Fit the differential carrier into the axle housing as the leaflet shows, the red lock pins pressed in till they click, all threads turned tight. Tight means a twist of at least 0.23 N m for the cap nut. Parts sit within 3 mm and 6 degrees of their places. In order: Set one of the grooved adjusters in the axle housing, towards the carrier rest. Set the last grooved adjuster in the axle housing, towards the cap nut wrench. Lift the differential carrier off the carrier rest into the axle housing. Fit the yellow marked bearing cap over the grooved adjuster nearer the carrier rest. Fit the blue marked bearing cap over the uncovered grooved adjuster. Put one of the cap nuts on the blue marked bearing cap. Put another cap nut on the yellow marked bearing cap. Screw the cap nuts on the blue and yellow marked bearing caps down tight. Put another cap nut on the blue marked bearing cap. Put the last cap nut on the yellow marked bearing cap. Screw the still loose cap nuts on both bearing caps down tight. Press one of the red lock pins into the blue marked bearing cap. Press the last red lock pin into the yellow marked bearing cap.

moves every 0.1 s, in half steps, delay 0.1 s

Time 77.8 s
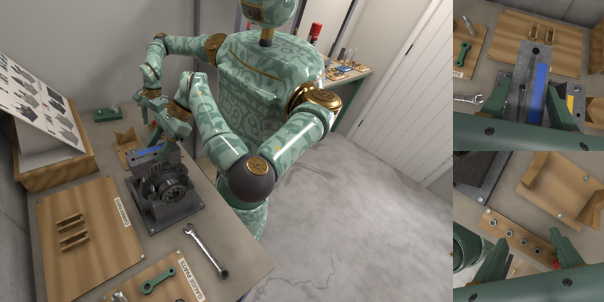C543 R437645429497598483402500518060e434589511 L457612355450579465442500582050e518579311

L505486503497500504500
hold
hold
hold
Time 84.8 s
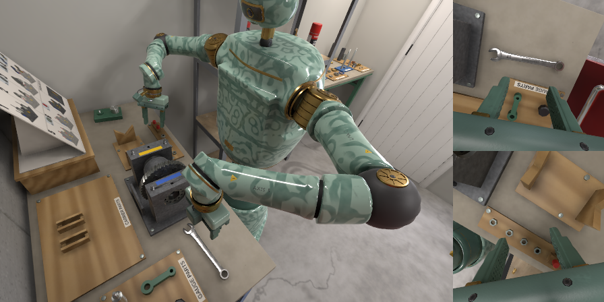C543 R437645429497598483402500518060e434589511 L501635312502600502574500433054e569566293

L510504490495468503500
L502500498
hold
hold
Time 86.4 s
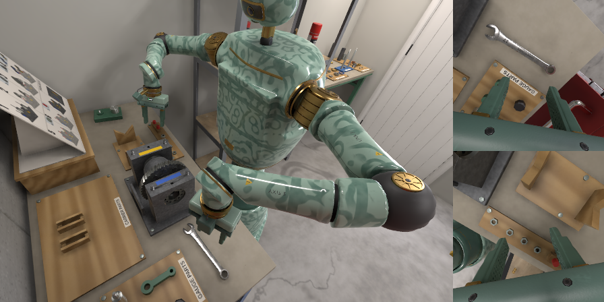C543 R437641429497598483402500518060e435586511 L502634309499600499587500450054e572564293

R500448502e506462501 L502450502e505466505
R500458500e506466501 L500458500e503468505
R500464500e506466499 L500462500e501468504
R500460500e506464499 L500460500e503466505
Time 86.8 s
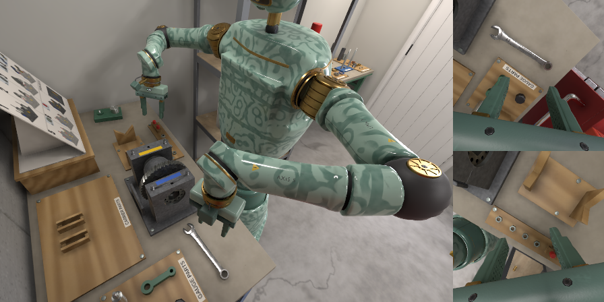C543 R437632429497598483402500518060e436578511 L502624309499600499587500451054e573557295

R500458500e506462501 L500458500e503464505
R502458500e506462499 L502458500e501464504
R500458500e506460501 L500458500e501462504
R500456500e506460499 L500458500e501462504
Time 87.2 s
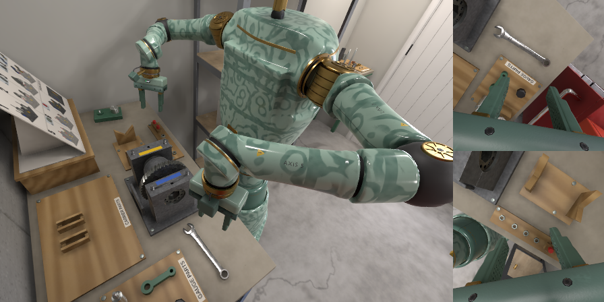C543 R437623429497598483402500517060e437570511 L502615309499600499587500450054e573549296

R500462500e506462499 L500462500e501466504
R500474500e506472499 L502474500e501476504
hold
hold
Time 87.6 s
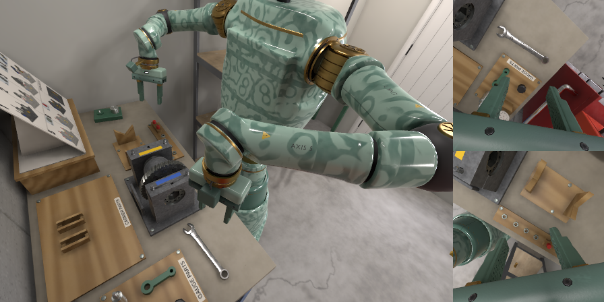C543 R437616429497598483402500518060e439564511 L503609309499600499587500451054e573544296

hold
hold
hold
R517534495504526499467
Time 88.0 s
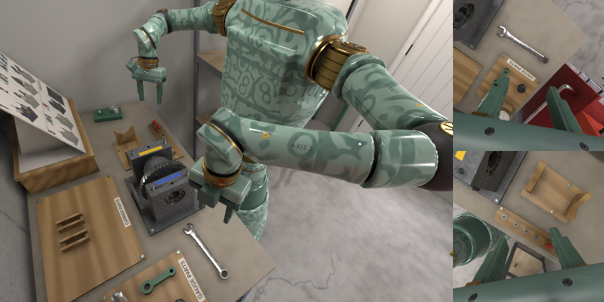C543 R437616429497598483402500518060e438564511 L502609309499600499587500451054e573544296

R531572488507554497500
R542602482509576496500
R549614479509586494500
R553620478508592491500
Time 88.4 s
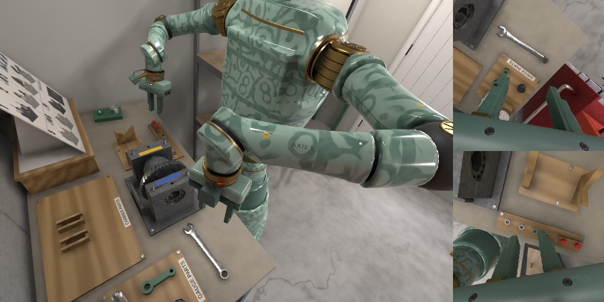C543 R443633427494599491417500555027e438576502 L502609309499600499587500451054e574544296

R551618480506592491500
R547610481506584491500
R542598484504574491500
R535576489502560492500
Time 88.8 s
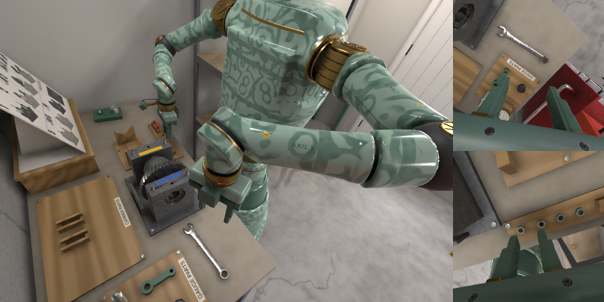C543 R452654423496600498459500591027e441587494 L502609309499600499587500451054e574544296

R524554491501544496500
R513528495500524498500
hold
hold
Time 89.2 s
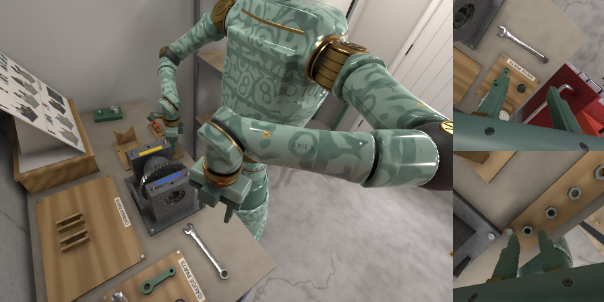C543 R458667421500600500491500600027e446595490 L503609309499600499587500451054e574544296

hold
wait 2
R498498500
hold
hold
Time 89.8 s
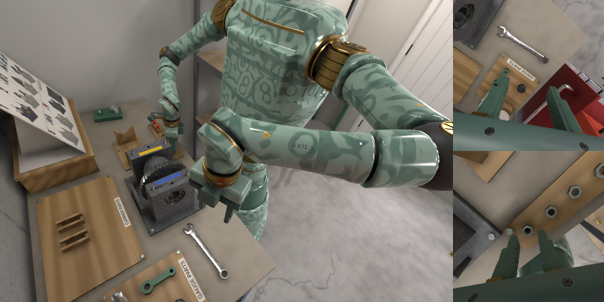C543 R458666421500600500491500600027e445594490 L503609309499600499587500451054e574544296

hold
R502520500500498500500
R502538500500496500500
R502544500
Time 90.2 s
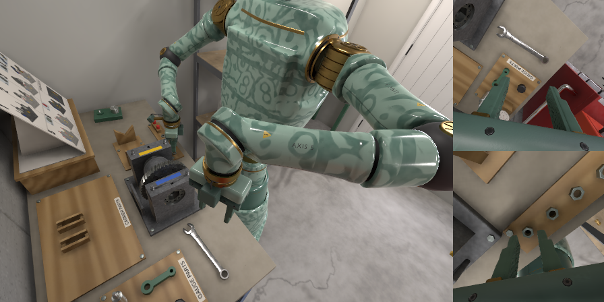C543 R458669421500600500490500600027e446595490 L503609309499600499587500451054e574544296

R502538500
R502524500
hold
hold
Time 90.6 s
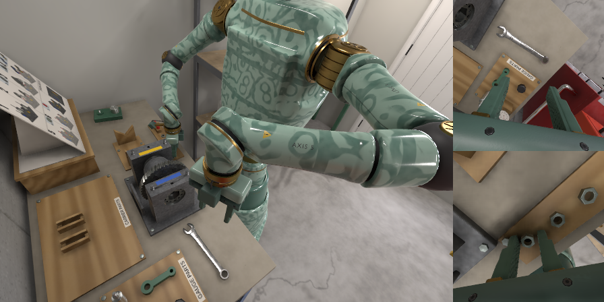C543 R458675420500600500489500599027e448598489 L503609309499600499587500451054e574544296

L498500500
R500504502498500500473
hold
hold
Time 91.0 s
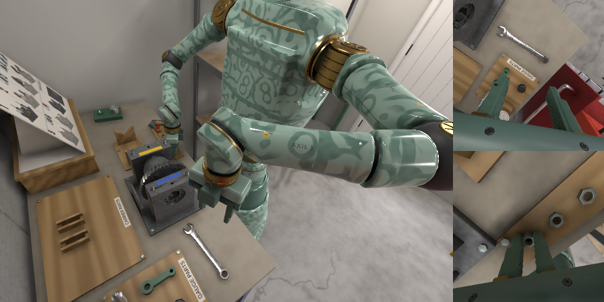C543 R458675421500600500489500599016e448598489 L502609309499600499587500451054e573544296

hold
R500498498500498500500
R500464498500494500500
R501422496500490500500
R502388492500484500500
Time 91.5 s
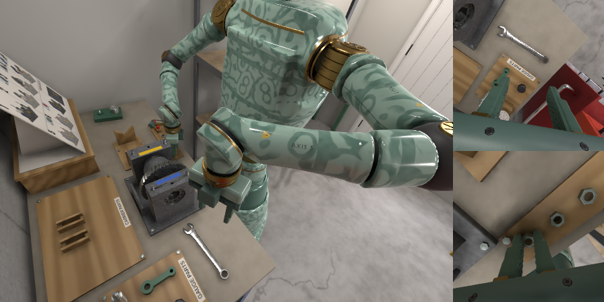C543 R458670420500600500487500599016e446595490 L502609309499600499587500451054e573544296

R502372488500476500500
R501364484500472500500
R502364478502470498500
R507368467502470498500
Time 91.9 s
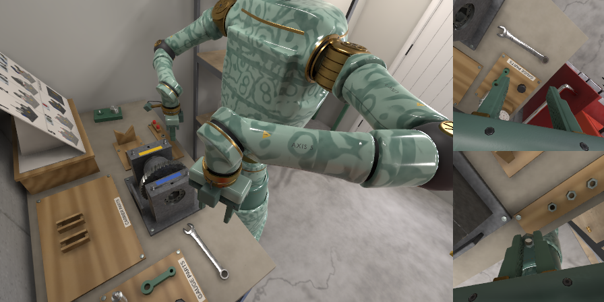C543 R458644418500600499470501595016e437583487 L502609309499600499587500451054e573544296

R514378452502472500500
R528408424500472500500e478460400
R539442398500470498500
R547474379500470498500
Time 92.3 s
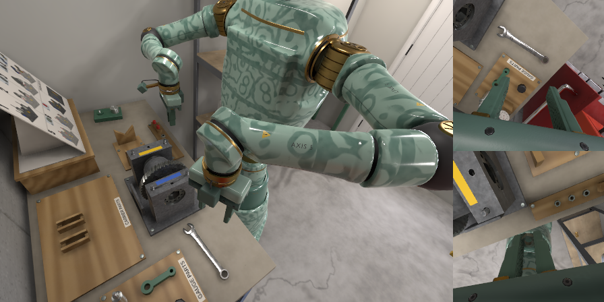C543 R461624408500600500453500588016e432575474 L502609309499600499587500451054e573544296

R550490373500472500500
R552498374498472502500e547510371
R551500378496472501500e556516383
R549510390496474499500e563518399
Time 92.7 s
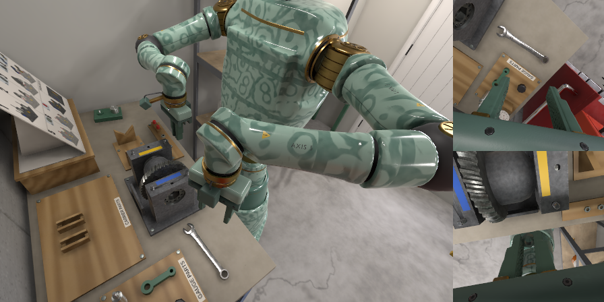C543 R472620379500600501434499575016e440575439 L502609309499600499587500451054e573544296

R544520405498478500500e564520417
R537526430498482500500e557524442
R528530453498488502500
R513520476498494502500
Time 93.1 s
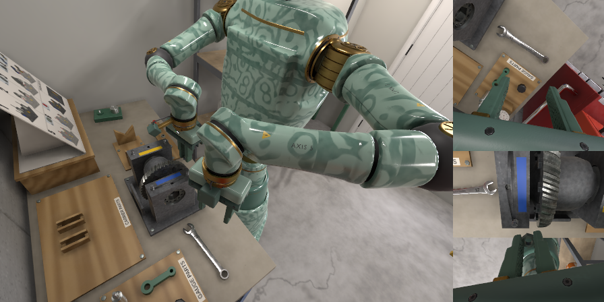C543 R480625361500600501423500564016e452579426 L502609309499600499587500451054e573544296

R503508495498498500500
hold
hold
R500500500
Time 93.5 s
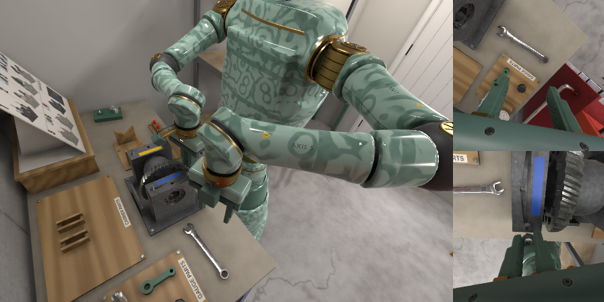C543 R481626359500600500422500563016e453580425 L502609309499600499587500451054e573544296

R498504498
R497508495
R495508495
R497508495500498502500
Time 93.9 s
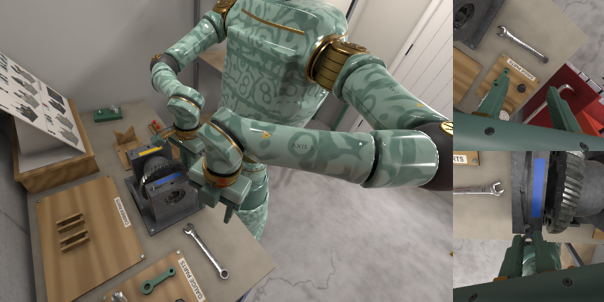C543 R481627358500600500422500563016e454580425 L502609309499600499587500451054e573544296

R498510498
R498510500
R500508500
R500508500
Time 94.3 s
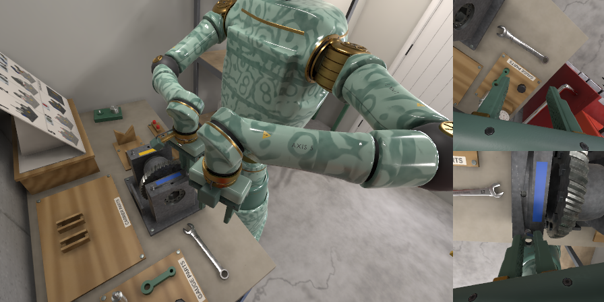C543 R480630358500600500422500562016e455581425 L502609309499600499587500451054e573544296

R502506500
R502506500
R500504502
R500504502
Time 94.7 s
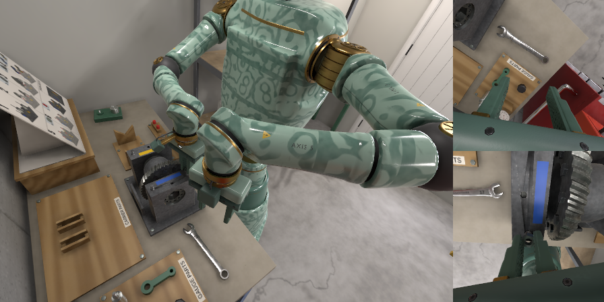C543 R481631358500600500422500562016e455582425 L502609309499600499587500451054e573544296

R500506500
R500508500
R500510502
R500510502
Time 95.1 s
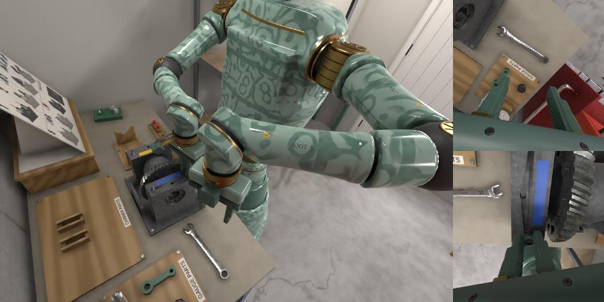C543 R480632358500600500422500562016e455583425 L502609309499600499587500451054e573544296

hold
R500504502
hold
hold
R500500500
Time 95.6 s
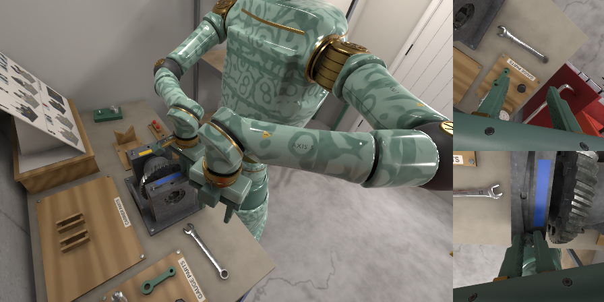C543 R481633357500600500422500562016e456584425 L502609309499600499587500451054e573544296

hold
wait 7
R500500500500500500511 L500500502500500500473
hold
hold
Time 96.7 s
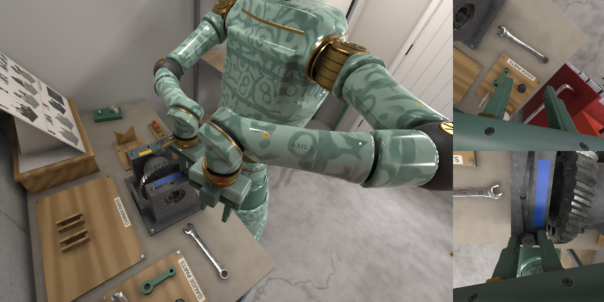C543 R480634357500600500422500562027e456583425 L502609309499600499587500451027e573544296

L502498500
R499482506 L494500517500502500500
R495450515 L477506552500504500500
R481436541 L459514590500508498500
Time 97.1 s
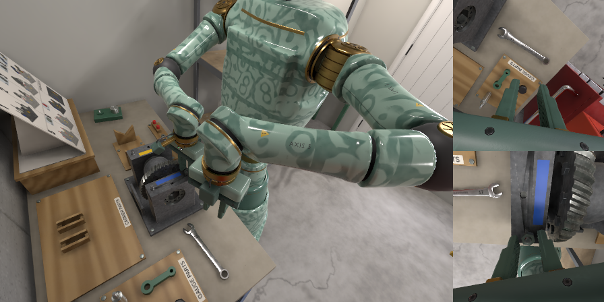C543 R480629358500600500422500562027e454581426 L501610314499600499586500449027e570544296

R466448579500496500500 L446518614500510498500
R453474609500492498500 L442518625502510500500
R449496622500490498500 L441518631502512500500
R448510626502492500500e453516623 L444520623502512500500
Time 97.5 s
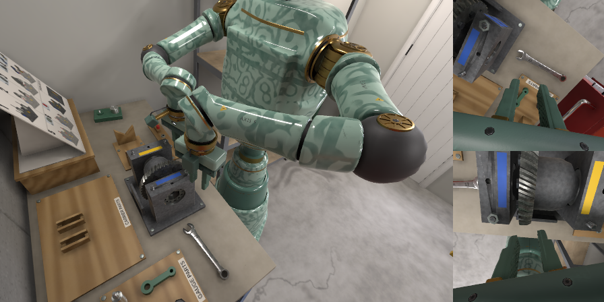C543 R473622375500600499419501559027e443577437 L490613335500600500583500444027e555545299

R448516624502492500500 L451526610502510500500
R450522625502490500500 L463536584502508500500
R451528623502490500500 L478546551500506500500
R454546615502490500500 L491540523
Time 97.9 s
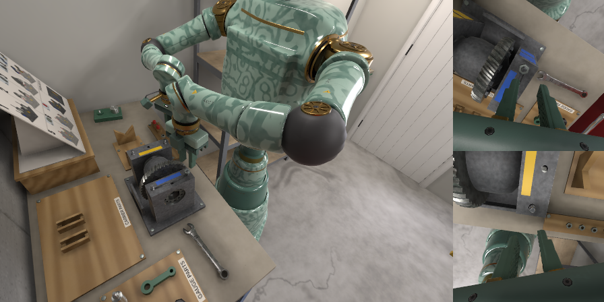C543 R461627404500600499415501553027e435581471 L481621357501600500578499438027e532549308

R459568604502490500500 L499522506
R468590589502490500500
R475608571502490500500
R483614554502490500500e547542561
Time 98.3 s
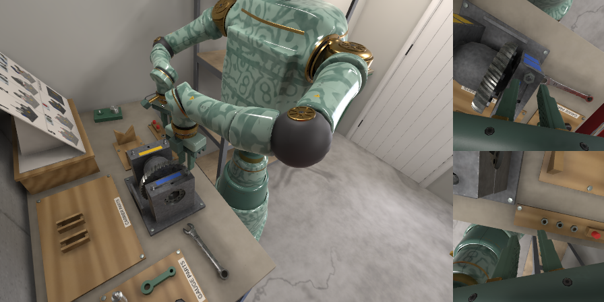C543 R454645422501600500412501547027e442588494 L480624357500600500578500438027e531551309

R487606542500492502500
R491590535500494502500
R493568525500494502500
R495546515
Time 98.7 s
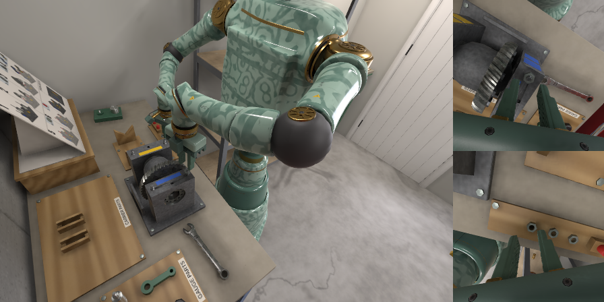C543 R452664430500600500409500542027e449594500 L480624357500600500578500438027e531551309

R498520508
R502504502
L502500500
hold
hold
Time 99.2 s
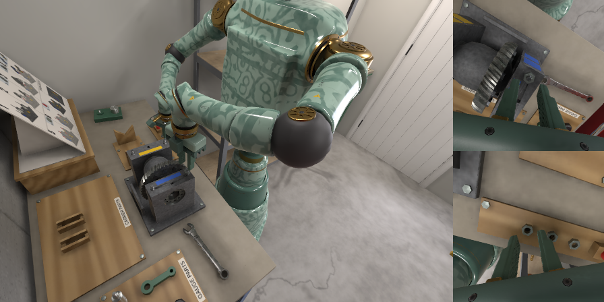C543 R451667431500600500409500542027e449594501 L480624357500600500578500438027e531551309

hold
R500500498
hold
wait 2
R502518500 L502518500500502500500
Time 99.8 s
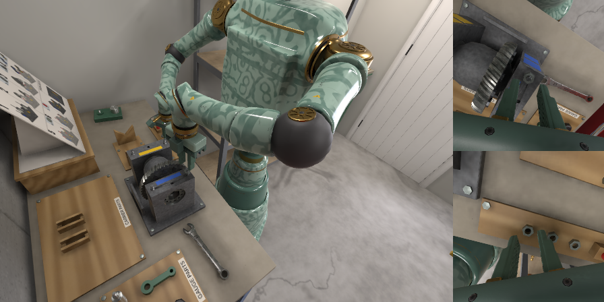C543 R451667430500600500409500542027e449594501 L480624357500600500578500438027e531551309

R502536498 L502536502
R502542498500502500500 L502544500500502502500
R500534500 L502536500
R502520502 L502522500
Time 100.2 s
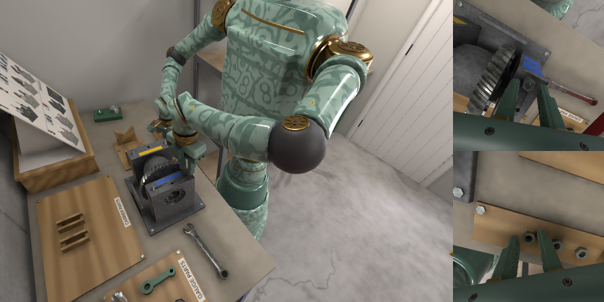C543 R452675430500600500410500543027e451597499 L481632357500600500577500437027e531557310

R500506502
hold
hold
R500502500500500500473
hold
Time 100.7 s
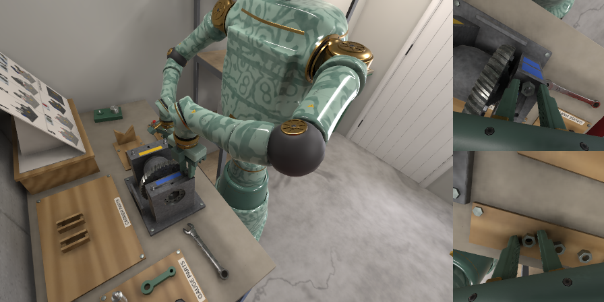C543 R452675430500600500409500543027e452598499 L481633357500600500577500437027e531557310

hold
hold
R500482500500496500500
R500446498500492500500
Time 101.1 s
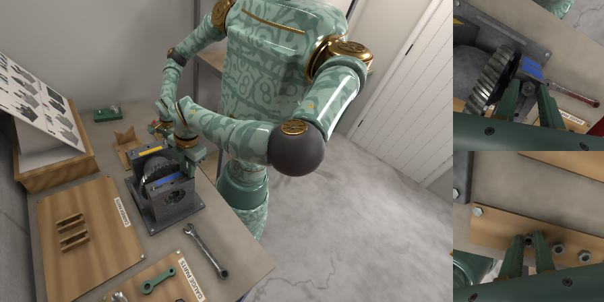C543 R452675430500600500409500542016e451597499 L481633357500600500577500437027e531557310

R498408489500482500500
R500384478500472500500
R500374469500464498500
R498372461502460498500
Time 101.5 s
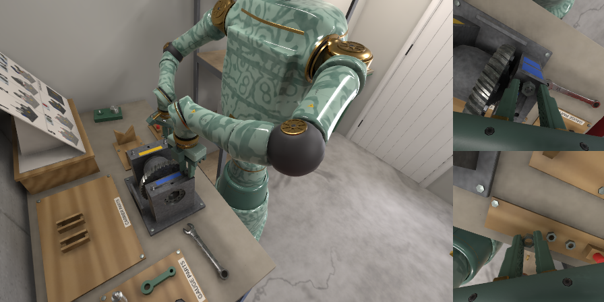C543 R451659428500600499405500531016e446592500 L481633358500600500577500437027e531557310

R497376454502460500500
R495378446500462500500
R485396432500462498500
R469426410500460498500e475478403
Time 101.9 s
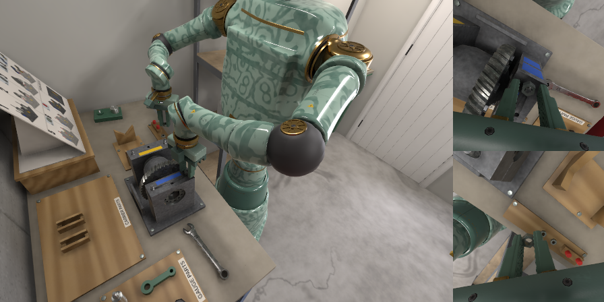C543 R450630417500600499400500500016e435579486 L481633357500600500577500437027e531557310

R455462391500460500500
R448494383500462502500
R447510389500464502500
R451516398498466502500
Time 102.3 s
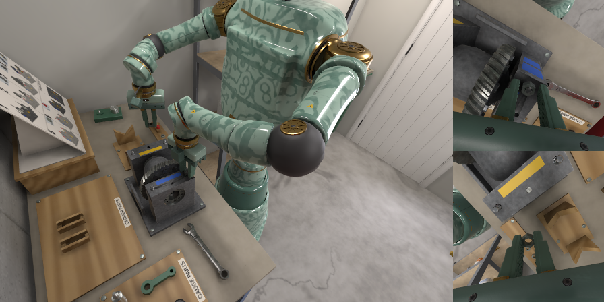C543 R441624395501600501404501472016e435580463 L481633357500600500577500437027e531557310

R458514416498472502500
R468510436498480502500
R480506459498488502500
R491504482498494502500
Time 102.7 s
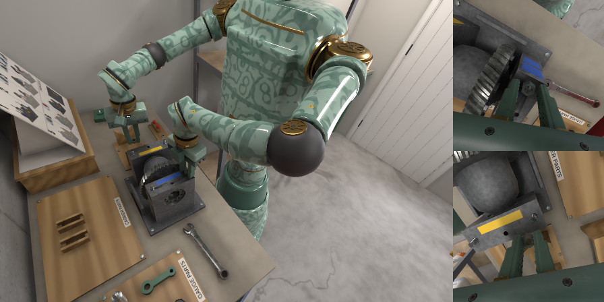C543 R433626380501600501410501456016e438581451 L481633357500600500577500437027e531557310

hold
hold
hold
hold
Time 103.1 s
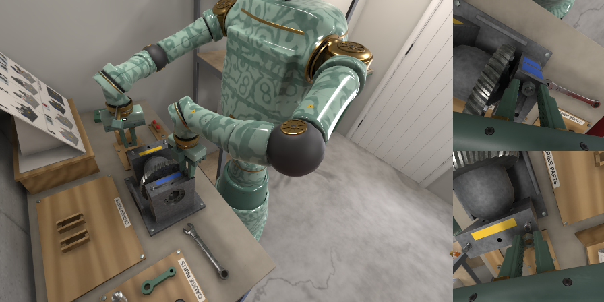C543 R432627377500600500411500454016e439581449 L481633357500600500577500437027e531557310

hold
hold
R502500502
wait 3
R500500498
R503504496
R506506493
R506506493
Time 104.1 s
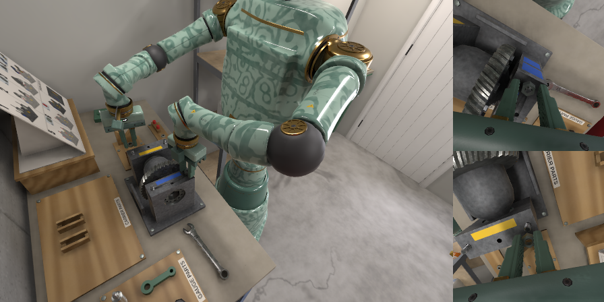C543 R432627377500600500411500454016e440582449 L481633357500600500577500437027e531557310

R504506493
R503508496
R502510498
R500508500
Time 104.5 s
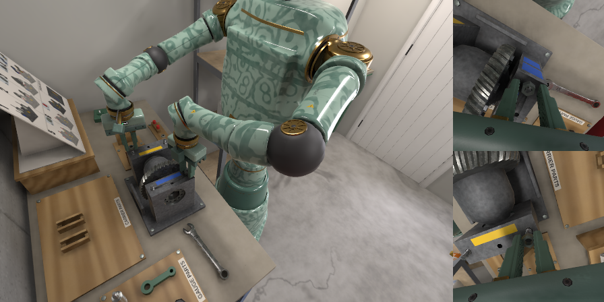C543 R433629376500600500411500454016e441583447 L481633357500600500577500437027e531557310

R500506500
R500506502
R502506502
hold
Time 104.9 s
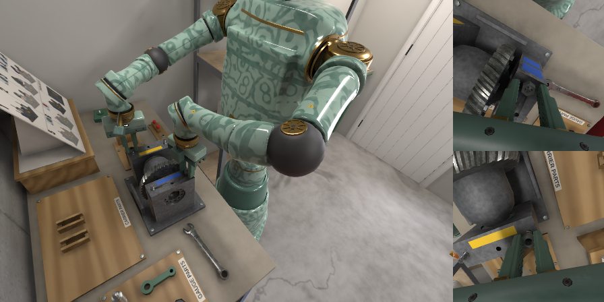C543 R433631376500600500411500454016e441583447 L481633357500600500577500437027e531557310

R502506500
R502510500
R500510500
R500508502
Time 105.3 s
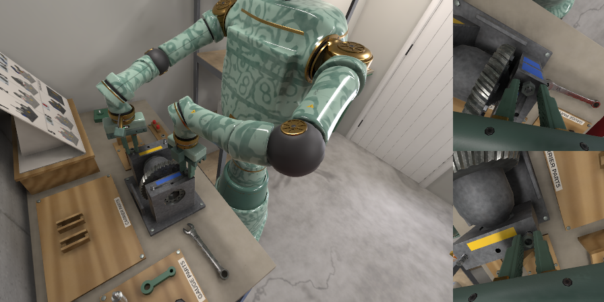C543 R433633375500600500411500454016e442584447 L481633357500600500577500437027e531557310

R500508502
hold
hold
hold
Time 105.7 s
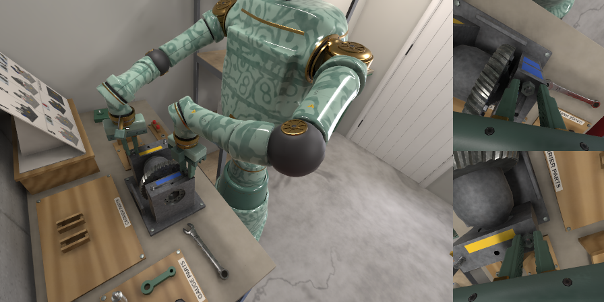C543 R433633375500600500411500454016e442585447 L481633357500600500577500437027e532557310

L500500500500500500473
hold
hold
L502498500
R502504502500518500500 L502498500500518500500
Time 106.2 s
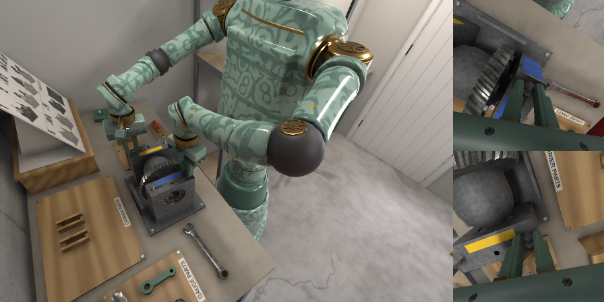C543 R433633375500600500411500454016e442585447 L481633358499600500577500437016e531558310

R500504502500562500500 L502498500500562500500
R500504502502602500500 L502498500500602500500
R500504502502620500500 L502498500500618500500
R500504502500622500500 L502498500500620500500
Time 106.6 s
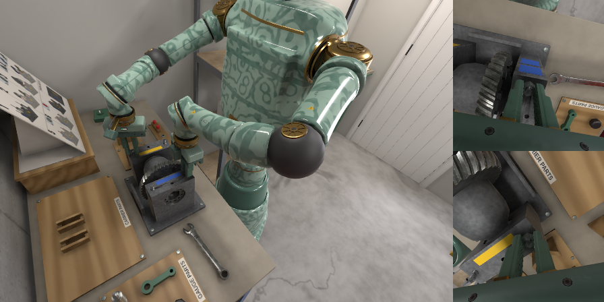C543 R433633375500600500400500502016e441583447 L481633358500600500537500407016e532560310

R500504502500620500500e500500502 L502498500500622500500
R500504502500620498500 L502498500500622500500
R500504502500622498500 L502500500500622500500e508524502
R500504502502622498500 L502500498500620500500
